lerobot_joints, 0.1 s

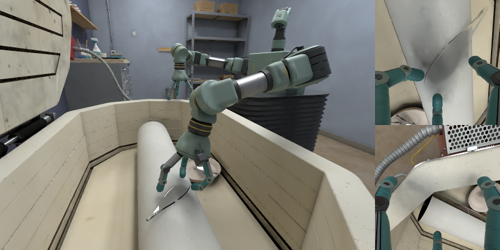R joints 100 33 -91 94 -119 115 114, 519 -158 375, 0 0 -100, 0 100 0, 142, tips 0 -82 147, 71 41 147, -71 41 147. L joints 96 46 -118 57 -96 66 12, 655 461 247, 29 4 -96, 90 33 28, 71, tips 0 67 147, 28 -16 133, -27 -16 132. Torso joints 28. Camera 751 852 555, -25 -91 -33, -96 26 1
{"right_j1.pos": 100.0, "right_j2.pos": 32.7, "right_j3.pos": -91.0, "right_j4.pos": 94.4, "right_j5.pos": -119.4, "right_j6.pos": 114.8, "right_j7.pos": 114.0, "right_grip.pos": 100, "right_thumb_x.pos": 0.0, "right_thumb_y.pos": -81.8, "right_thumb_z.pos": 146.7, "right_index_x.pos": 70.7, "right_index_y.pos": 40.8, "right_index_z.pos": 146.7, "right_middle_x.pos": -70.7, "right_middle_y.pos": 40.8, "right_middle_z.pos": 146.7, "left_j1.pos": 96.2, "left_j2.pos": 45.7, "left_j3.pos": -118.3, "left_j4.pos": 57.3, "left_j5.pos": -96.3, "left_j6.pos": 65.9, "left_j7.pos": 11.7, "left_grip.pos": 50, "left_thumb_x.pos": 0.0, "left_thumb_y.pos": 67.2, "left_thumb_z.pos": 146.8, "left_index_x.pos": 27.9, "left_index_y.pos": -16.0, "left_index_z.pos": 132.9, "left_middle_x.pos": -27.4, "left_middle_y.pos": -16.0, "left_middle_z.pos": 132.2, "t1.pos": 28.4}

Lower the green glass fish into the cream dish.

{"right_j1.pos": 100.0, "right_j2.pos": 32.7, "right_j3.pos": -91.0, "right_j4.pos": 94.4, "right_j5.pos": -119.4, "right_j6.pos": 114.8, "right_j7.pos": 114.0, "right_grip.pos": 100, "right_thumb_x.pos": 0.0, "right_thumb_y.pos": -81.8, "right_thumb_z.pos": 146.7, "right_index_x.pos": 70.7, "right_index_y.pos": 40.8, "right_index_z.pos": 146.8, "right_middle_x.pos": -70.7, "right_middle_y.pos": 40.8, "right_middle_z.pos": 146.8, "left_j1.pos": 94.4, "left_j2.pos": 45.0, "left_j3.pos": -117.6, "left_j4.pos": 54.7, "left_j5.pos": -95.4, "left_j6.pos": 65.0, "left_j7.pos": 10.3, "left_grip.pos": 50, "left_thumb_x.pos": 0.0, "left_thumb_y.pos": 67.1, "left_thumb_z.pos": 146.8, "left_index_x.pos": 28.4, "left_index_y.pos": -16.0, "left_index_z.pos": 132.9, "left_middle_x.pos": -27.8, "left_middle_y.pos": -16.2, "left_middle_z.pos": 132.0, "t1.pos": 28.5}
